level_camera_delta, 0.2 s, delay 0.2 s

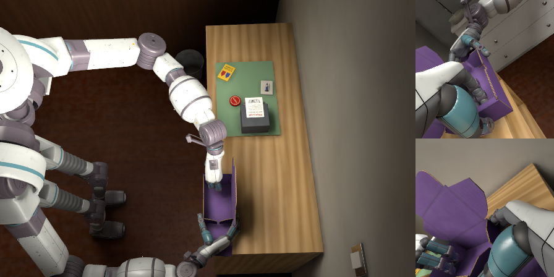R -10 1555 363, -2 22 98, 100 5 1, 119, tips 22 -11 152, 30 134 151, 6 130 154. L -20 1556 526, 9 100 4, -5 -3 100, 20, tips 22 -38 153, 29 -78 154, 6 -78 154. Base. Camera 2393, -3 91 42, 100 3 0

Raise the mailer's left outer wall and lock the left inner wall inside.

R500500500500500500490t500503501i500498501m500497500 L500500500500500500502t499501500i500498501m500499500
